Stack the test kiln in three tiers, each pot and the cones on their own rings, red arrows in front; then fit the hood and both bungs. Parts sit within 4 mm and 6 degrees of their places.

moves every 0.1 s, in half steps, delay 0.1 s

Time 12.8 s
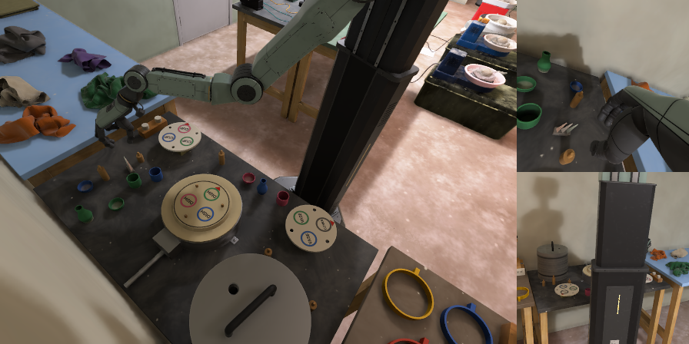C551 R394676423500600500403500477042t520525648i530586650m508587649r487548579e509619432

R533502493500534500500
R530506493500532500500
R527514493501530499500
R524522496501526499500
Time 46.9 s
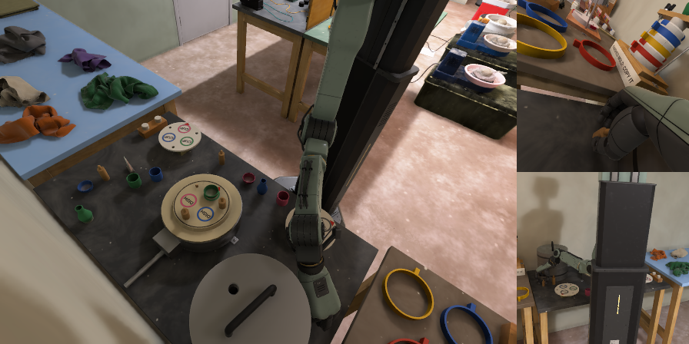C551 R560693293500600500537500407026t520534648i531579650m508578649r487548580e562633404

Rt499503500i500496500m500496500
Rt499503500i500496500m500496500
Rt500503500i500496500m500496500
Rt500498500i500496500m500501500
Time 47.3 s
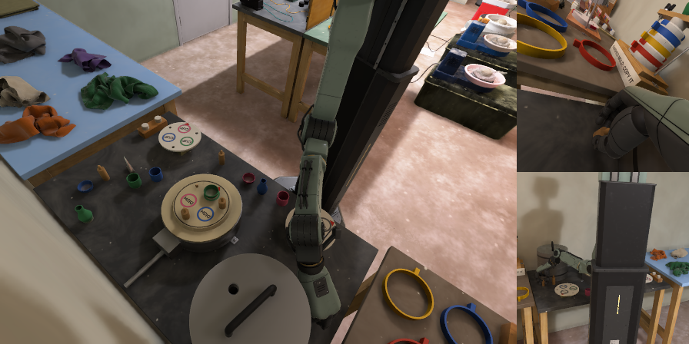C551 R560693293500600500537500407019t519536649i531574650m508574650r487548580e562633404

Ri500495500
Ri500495500
Ri500495500
Ri500495500
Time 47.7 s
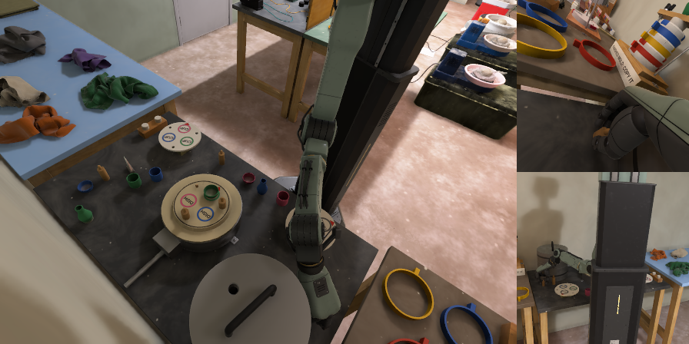C551 R560693293500600500537500407019t519534648i531568650m508575650r487548580e562633404

Ri500495500
Rt500503500i500499500m500499500
Rt501507499i499499499m500497499r500501498
Rt500502500i500498500m500498500r500501500
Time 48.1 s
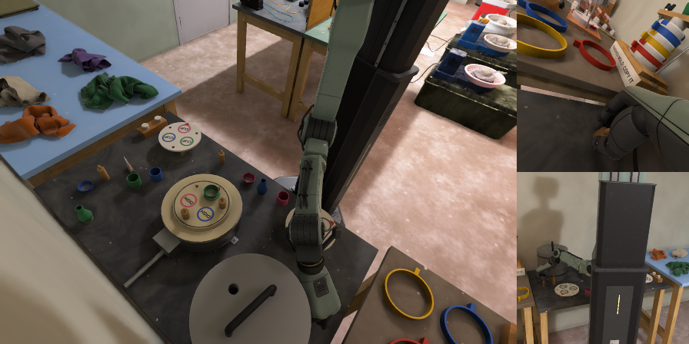C551 R560693293500600500537500407015t519536648i531564650m508575650r487548580e562633404

Ri500499500m500499500
Rt500504499i500498499m500498499r500500499
Rt501509498i499497498m500496498r500500496
Rt501510497i499496498
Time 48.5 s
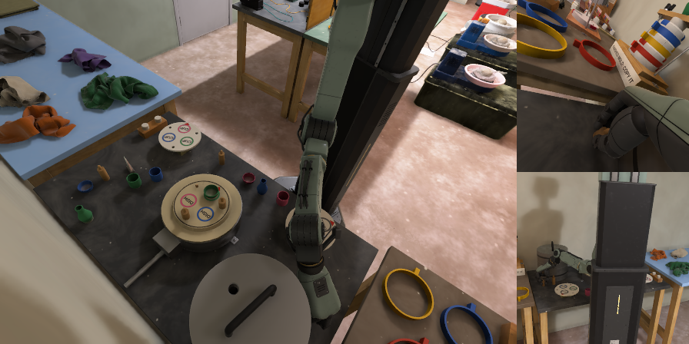C551 R560693293500600500537500407012t520537648i530562649m508574650r487549579e562633404

Rt500509498m499495498r500500496
R500494500i499497499r500500497
R500478500r500500497
R500456500m500494498r500501497
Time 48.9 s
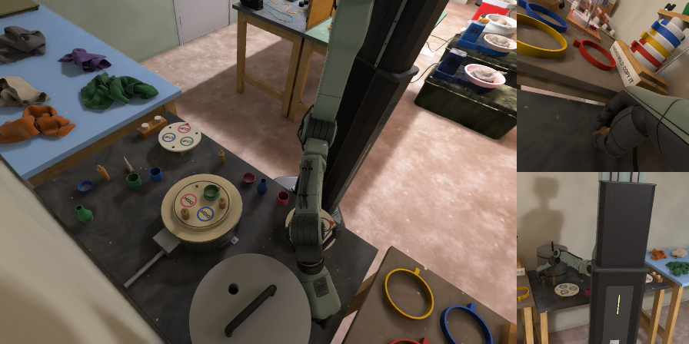C551 R560692294500600500537500407010t520539648i530562649m508574649r487549574e562633404

R499432501
R500414500i500496499r500501497
R500404500
R499400501r500501497
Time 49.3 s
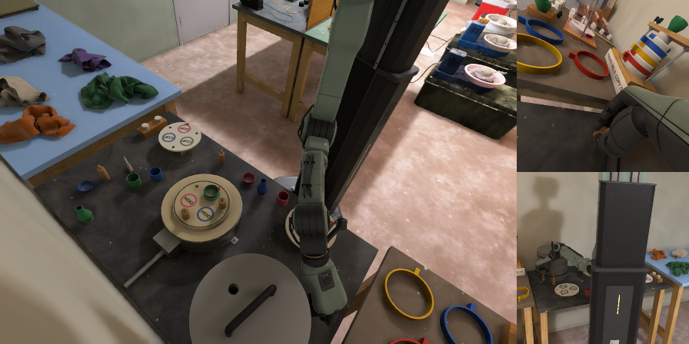C551 R560676294500600499537499407010t520539648i530561649m508574650r487550570e562633402

R496398501
R490400507501504499500
R480404517501508499500
R469412528503510500500
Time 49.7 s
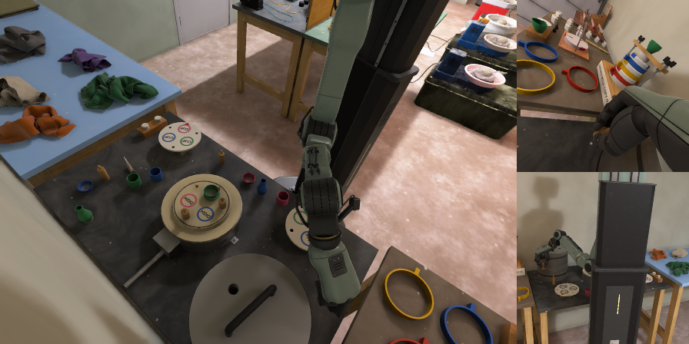C551 R559654295500600499535499406010t520539648i531560649m508574650r487551568e560631398

R453428541503514500500
R442446552500518500500
R433464560500522500500
R427480566503524500500t500509498i499499500r499501499
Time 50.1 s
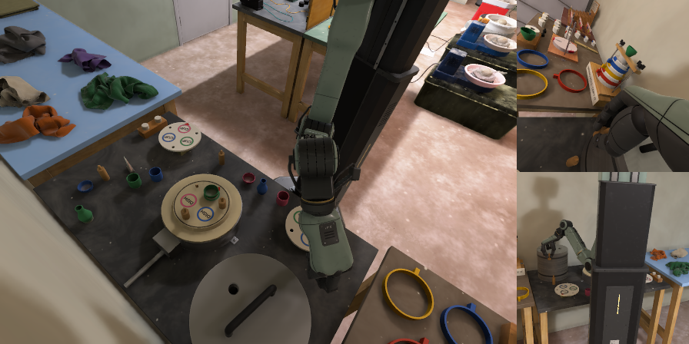C551 R548639305500600499524499403010t520539648i531560649m508574650r487551568e557632401

R423494567503524500500
R423504570503524500500
R423506570501526501500
R423506567501526501500
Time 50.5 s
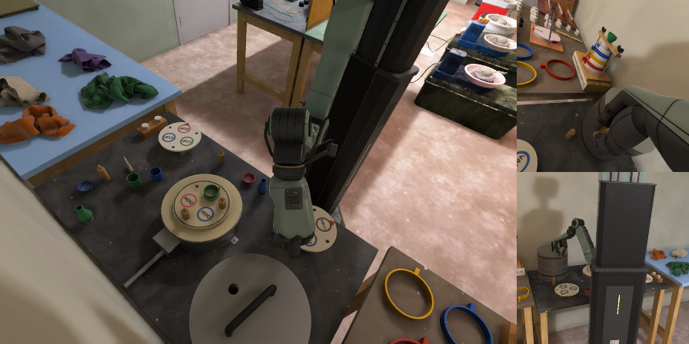C551 R531638320501600499505499400010t520539648i530561650m508574650r486552567e556635411

R423508567501524501500
R424508569501524501500
R423508570503526500500
R423508570503526500500
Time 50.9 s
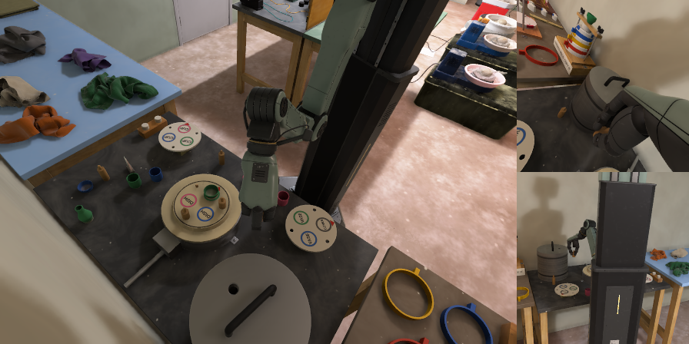C551 R515639335500600499486499401010t520539648i530561650m508574650r486552567e556636418

R424508569501526501500
R424508569501524501500
R423506570501524501500
R422506569503526503500
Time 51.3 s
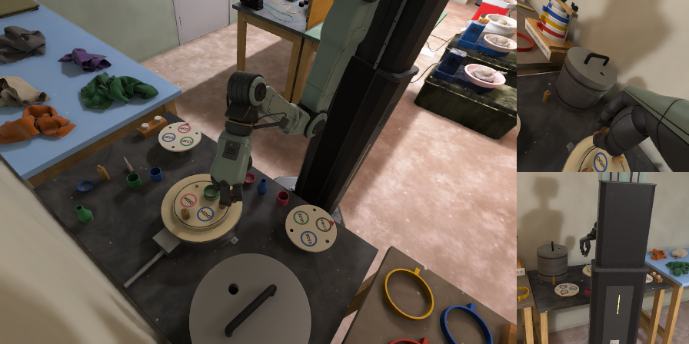C551 R498641350501600499468499405010t520539648i530561650m508574650r486552567e556636423

R422508569503526503500t499508498i499497499
R424512569501526501500
R426518567501524501500
R432530562501522501500
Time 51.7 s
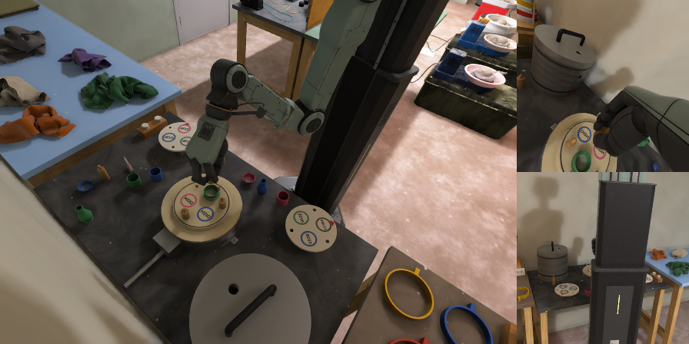C551 R481643365500600499450499413010t519539649i530560649m508574650r486552567e554636425

R443548550501518501500
R457564539501514501500
R471574525501510501500
R484572513501506501500
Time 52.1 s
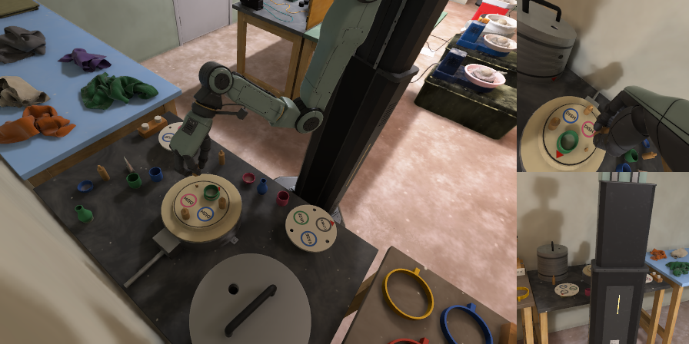C551 R470654376501600499440500420010t519539649i530560649m508574650r486552567e557637428

R494554506
R497532503
R499516501
hold
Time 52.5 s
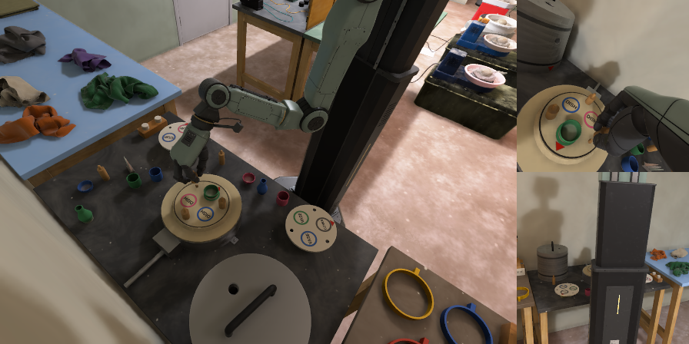C551 R468664377500600500439500421010t519539649i530560649m508574650r486552567e559637429

hold
hold
hold
R504510501
R507522501
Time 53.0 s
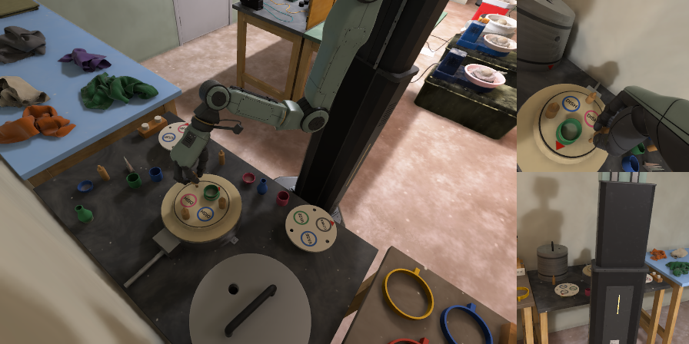C551 R469665377500600500439500421010t519539649i530560649m508574650r486552567e560637429

R506526500
R503524500
R501520501
R500512500t500506498i500499499m500495498
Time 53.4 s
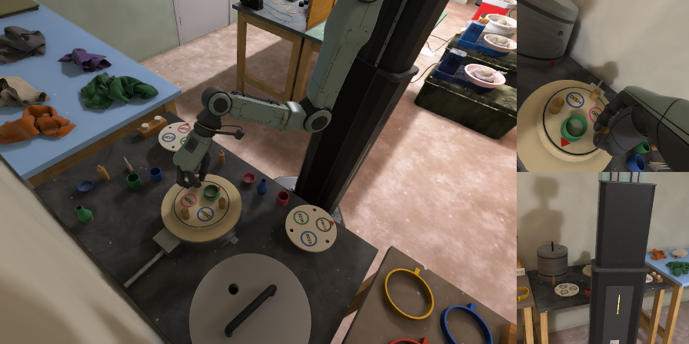C551 R470671377500600500439500421010t519539649i530560649m508574650r486552567e563637430

R500506500t500502500i500499500m500498500
R500504500t500499500i500501500m500501500
hold
Ri500501500m500501500
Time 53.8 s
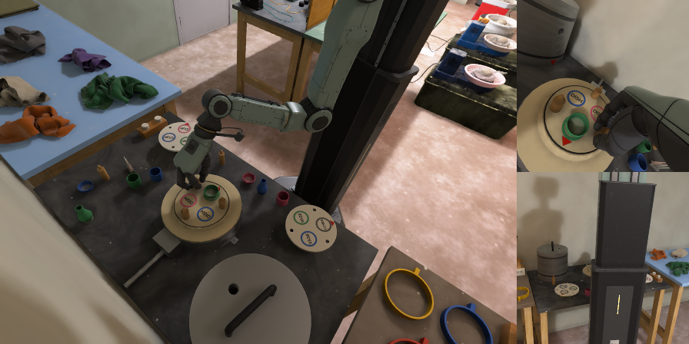C551 R470672377500600500439500421013t519537649i530561649m508576650r486552567e563637430

Rt500499500i500502500m500501500
Rt500497500i500504500m500503500
Rt500494500i501512501m500507499r500498504
Rt501492500i500518500m500511499r501497507
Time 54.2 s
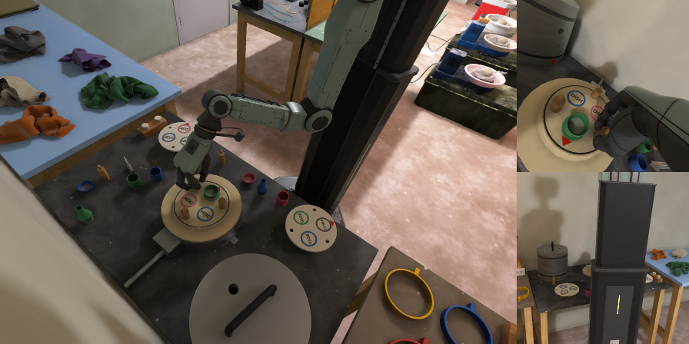C551 R470672377500600500439500421020t519534649i530567650m508579650r486551568e563637430

Ri500516500m500506500r501497508
Rt500498500i500509500m500501500r500499507
R500496500t500501500m500498500r500500505
R500482500m500497500r500500503
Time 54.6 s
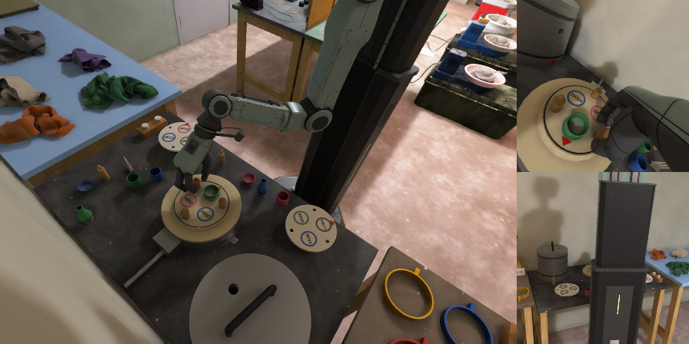C551 R470671377500600500439500421035t519529649i530582650m508585649r486549577e563637430

R501464501r500500502
R506444503500496500500
R513434507500492500500
R527440516501482499500
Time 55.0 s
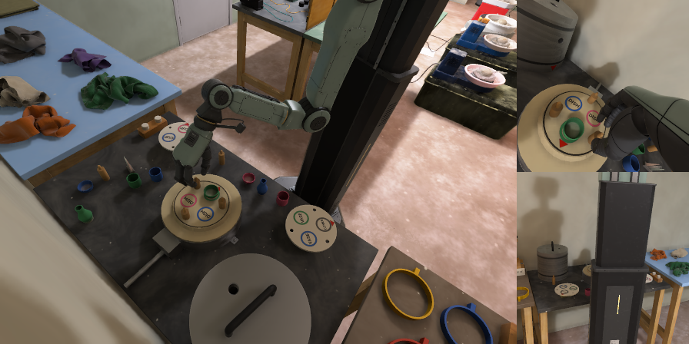C551 R471660378499600500441499419034t519530649i530582650m508583650r486549579e560637429

R538454522501472499500
R539476520500472500500
R535498519499476499500
R521516513500484497500
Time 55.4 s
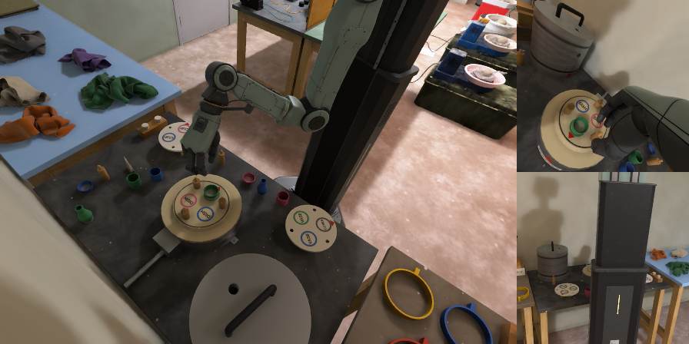C551 R479654382499600499458499409033t519530649i530582650m508583650r486549579e562637430

R508524506
R503518500501498499500
R500506500
hold
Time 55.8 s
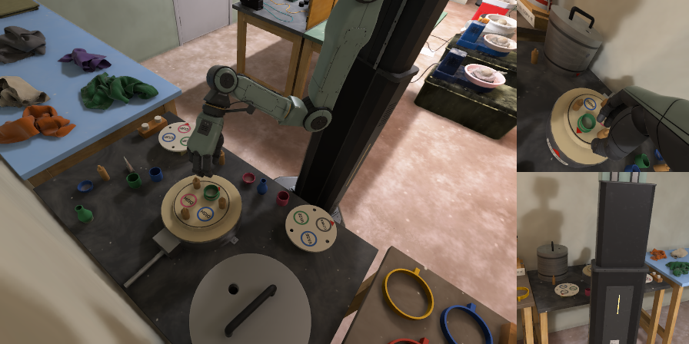C551 R480658383500600500461500408033t519530649i530582650m508583650r486549579e563637430

hold
B499500500
B491500500
B478500500
B465500500
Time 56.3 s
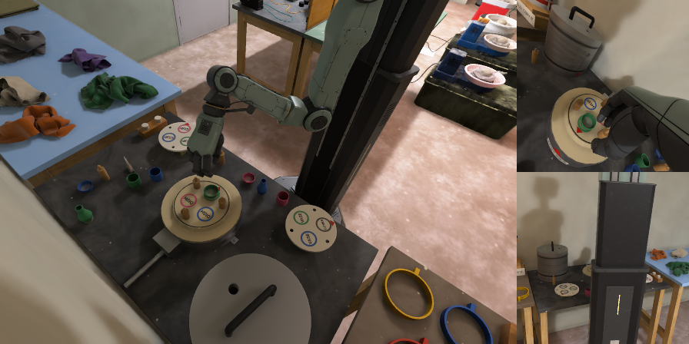C551 R482658384500600500461501408033t519530649i530582650m508583650r486549579e566637433

B458500500
B457500500
B464500500
B476500500
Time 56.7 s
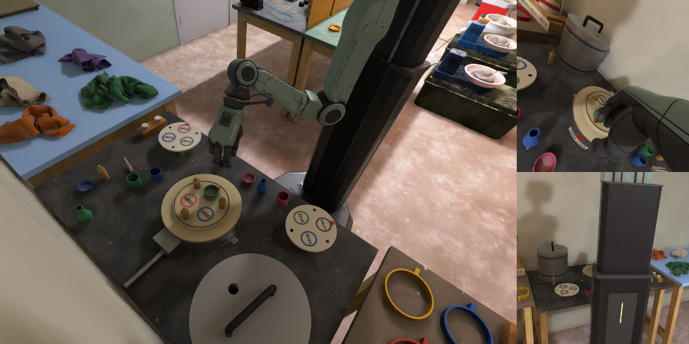C551 R498657395500600500461500408033t519530649i530582650m508583650r486549579e581637443

hold
hold
hold
hold
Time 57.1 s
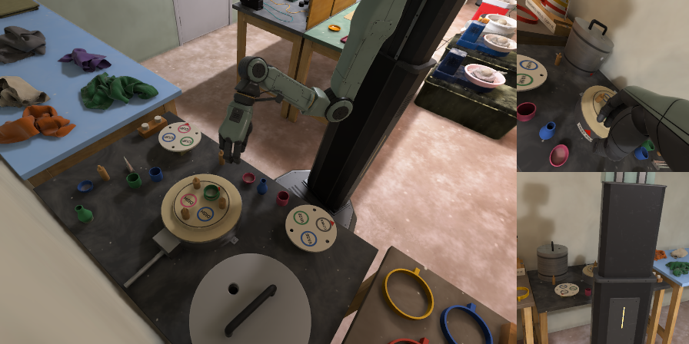C551 R500658397500600500461500408033t519530649i530582650m508583650r486549579e583637444

hold
hold
hold
hold
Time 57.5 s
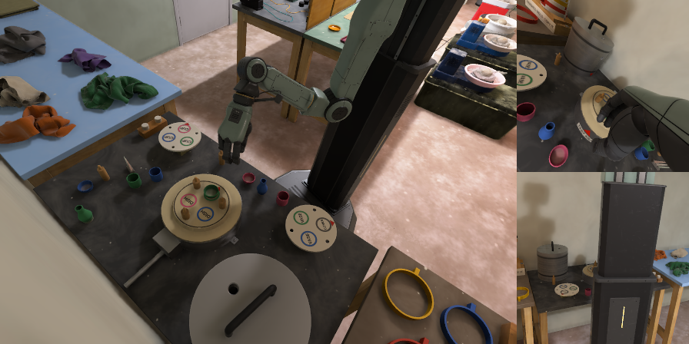C551 R501657397500600500461500408033t519530649i530582650m508583650r486549579e583637444

hold
hold
R506496503500496500500t500497500i500503500m500502500
R510496504500494500500t500494500i500506500m500506500
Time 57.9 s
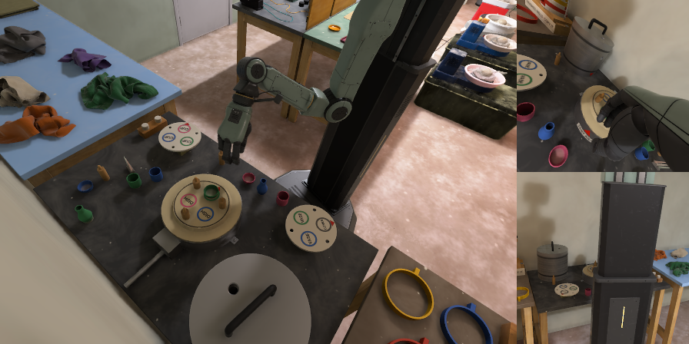C551 R501657397500600500461500408034t519530649i530582650m508583650r486549579e583637444

R517514509500490500500t500491500i500509500m500509500
R525538514500484500500t500490500i500510500m500510500
R534560520500476500500t500489500i500511500m500510500
R539574523500474500500m500507500
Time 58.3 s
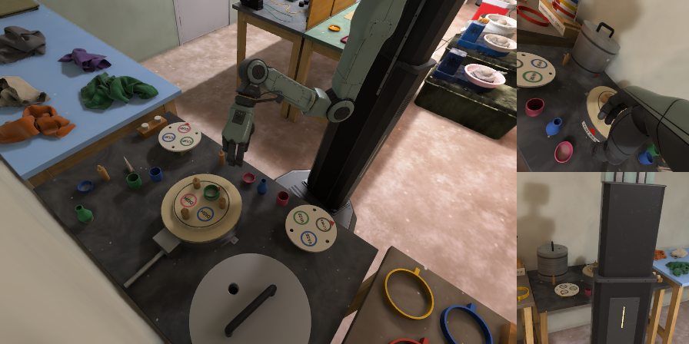C551 R505663400500600500471500404055t519519649i530593650m508594650r486549579e588637446

R532582519500478500500
R523578512500484500500
R511562506
R504540501
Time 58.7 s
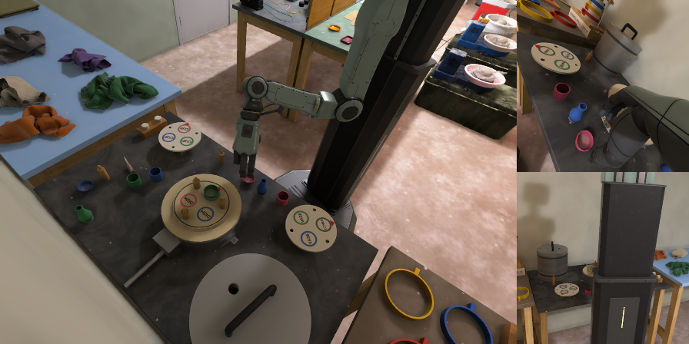C551 R512680403500600500486500401066t519514649i530599650m508599650r486549579e595637447

R501518501
R500504500
hold
hold
hold
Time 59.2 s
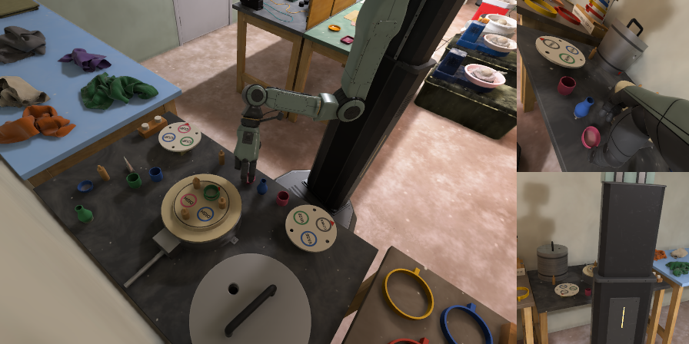C551 R512684403500600500486500401066t519514649i530599650m508599650r486549579e595637447

R500512500500498500500t500503500i500497500m500497500
R500526500t500506500i500498500m500498500
R500538500t500502500m500499500
R500542500t500501500i500499500
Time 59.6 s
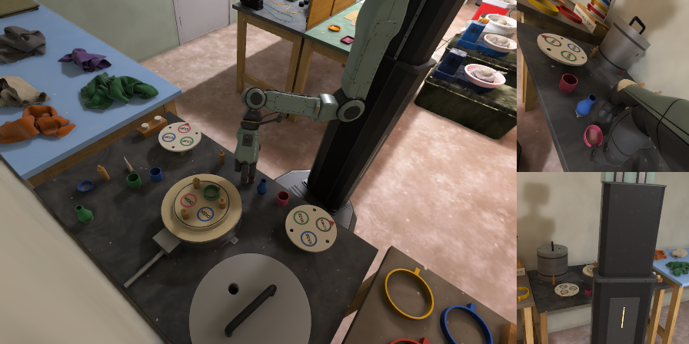C551 R512689403500600500486500401061t519518649i530597650m508597650r486549579e595637447

R500534500t500499500m500499500
R500524500t500501500i500499500
R500512500t500504500i500495500m500495500
R500504500
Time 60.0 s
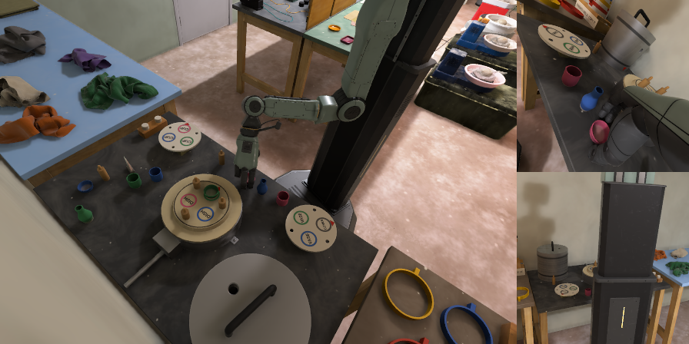C551 R512695403500600500486500401058t519518649i530595650m508595650r486549579e596637447

Rt500504500i500495500m500495500
Rt500504500i500495500m500495500
Rt500504500i500495500m500495500
Rt500504500i500495500m500495500
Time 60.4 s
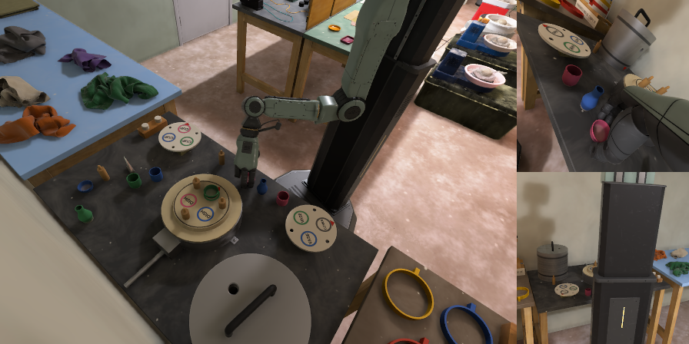C551 R512695403500600500486500401046t519523649i530588650m508588650r486549579e596637447

Rt500504500i500495500m500495500
Rt500504500i500495500m500495500
Rt500501500i501500500m501500500
Rt500505499i500499499m500499499r500500499
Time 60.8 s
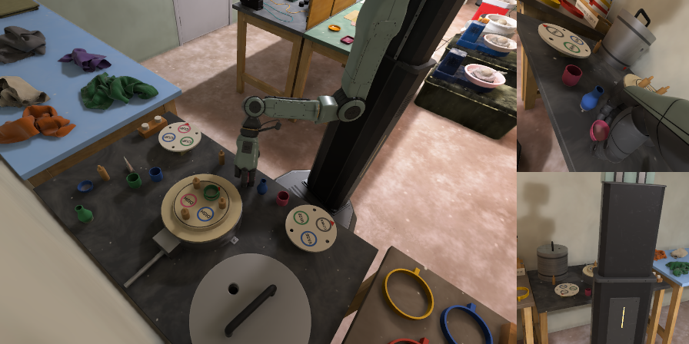C551 R512695403500600500486500401041t519524649i531584650m508585650r486549579e596637447

R500498500t501509498i500498499m500497499r500500496
R500482500i499497499
R499462499i499496500m500495499r500500496
R490440493500504500500r500500497
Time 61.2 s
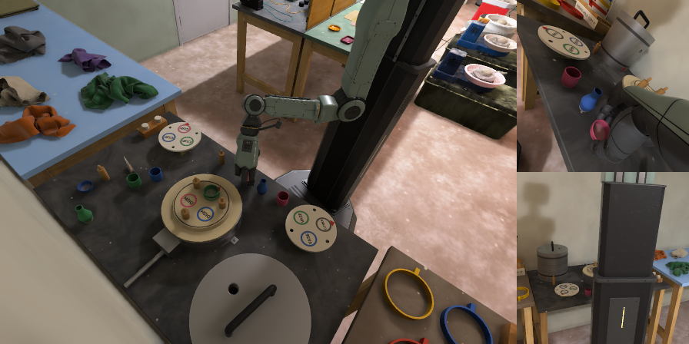C551 R512691403500600500486500401040t520527648i531585650m508585650r486549575e596637447

R482420487501508499500t500507499r500500497
R468414476501516499500r500501497
R455420463499522499500
R442434453499526499500r500501497
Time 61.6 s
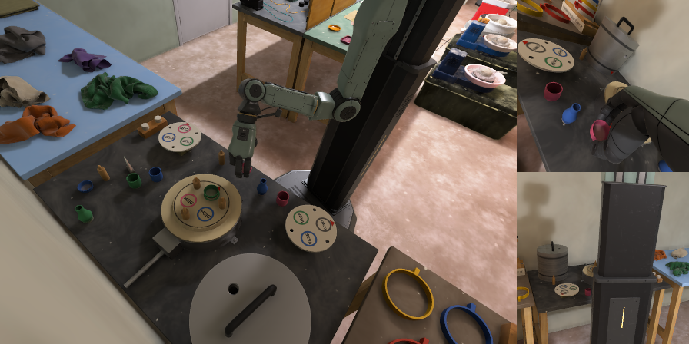C551 R505673398500600500475500403040t520526648i530584650m508585650r486550571e588637446

R433446446500530500500
R427454440500534500500r500501497
R426458438499536501500
R426460438499536501500
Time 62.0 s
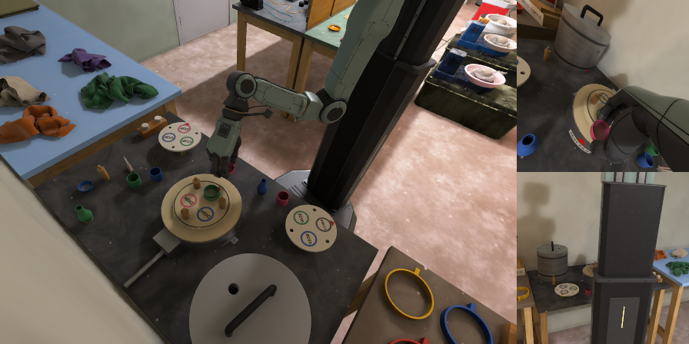C551 R489662385501600500451501413040t520526648i530584650m508585650r486551568e574636440

R426462438499536501500
R426464441500534503500
R430472443500534503500
R440490450499530501500
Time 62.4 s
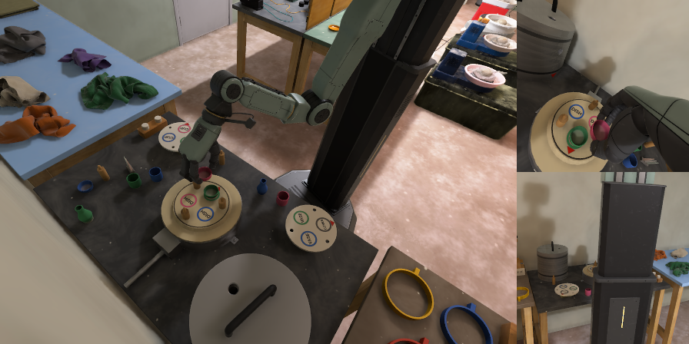C551 R473654372501600500430501429040t520526648i530584650m508585650r486551568e560632431

R451512461499522501500
R466538474501516501500
R479556484501510501500
R490554493
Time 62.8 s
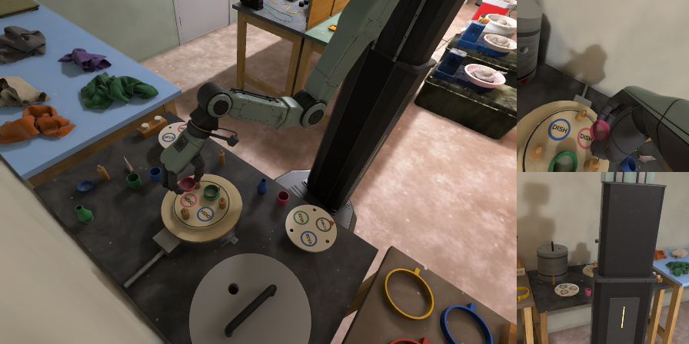C551 R464661365501600501421501439040t520526648i530584650m508585650r486551568e555630427

R497542500499502501500
R500524503
hold
hold
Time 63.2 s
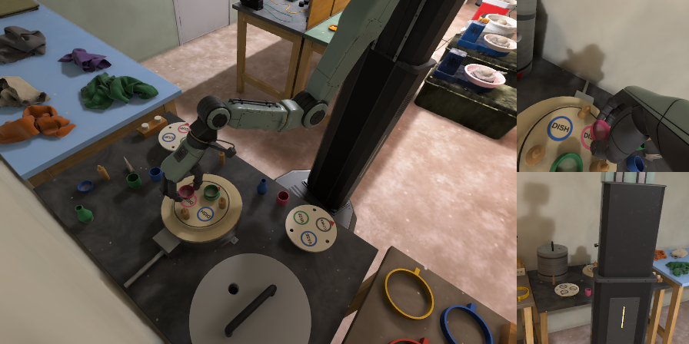C551 R464666365501600500420500440040t520526648i530584650m508585650r486551568e557631428

hold
hold
R501512499
R501524499
R500526500
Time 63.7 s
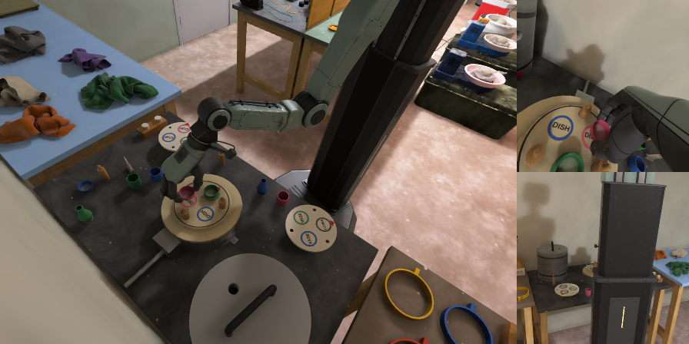C551 R464669364501600500420500440040t520526648i530584650m508585650r486551568e557631428

R500524500
R500520500
R500512500t501505499i500497499m500497499r500501500
R500508500t500502500i500499500m500499500
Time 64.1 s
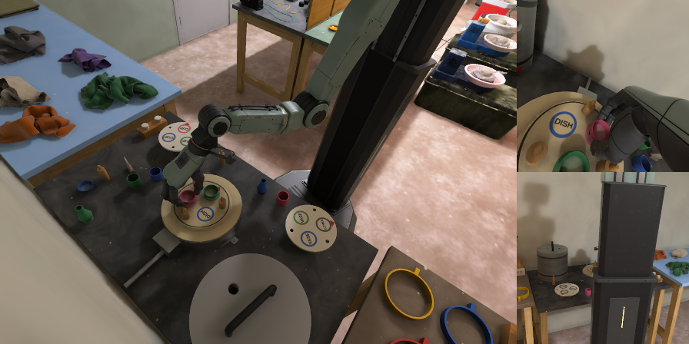C551 R464673364501600500420500440040t520526648i531584650m508585650r486551568e558631428

Rt500499500i500501500m500501500r500499500
Rr500499500
Ri500501500m500501500
Rt500499500i500501500m500501500
Rt500497500i500503500m500503500
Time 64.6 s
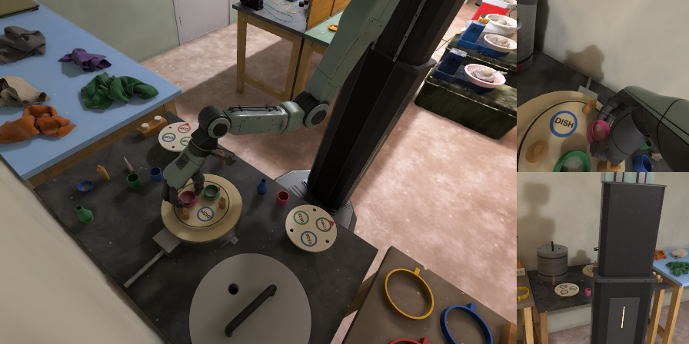C551 R464674364501600500420500440043t520524649i531586650m508587650r486551568e558631428

Rt500493500i500508500m500507500r500499503
Rt500493500i500509500m500508500r500499506
Rt500496500i500506500r500499506
Rr500499507
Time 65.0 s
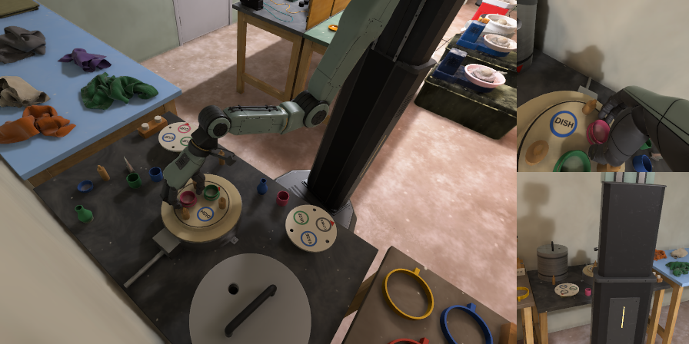C551 R464674364501600500420500440059t519517649i531595650m508595650r486549573e558631428

R500498500r500499506
R500482500
R500462500r500500502
R494442506500502500500
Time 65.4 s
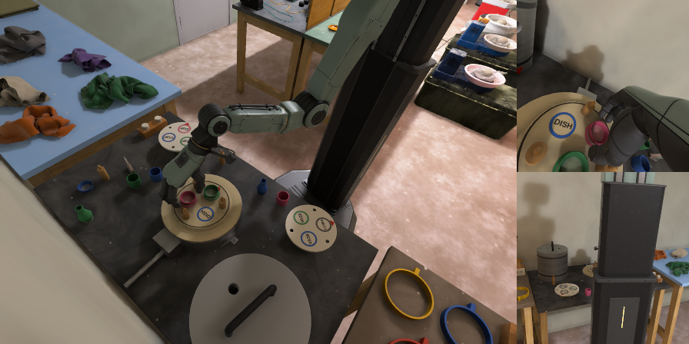C551 R464669364500600500420500440059t519517649i531595650m508595650r486548579e557631428

R484428513500504500500
R467434524500508500500
R453452535501512499500
R437474547501516499500
